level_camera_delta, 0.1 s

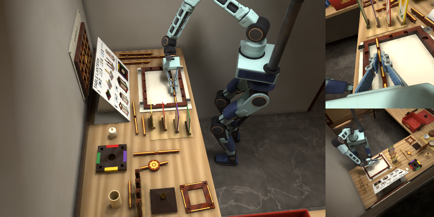R 62 1131 1162, 10 60 -79, -99 1 -11, 11. Base. Camera 1173, 0 74 67, 100 0 0

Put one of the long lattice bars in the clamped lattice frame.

R500504499500500500489 B500500500
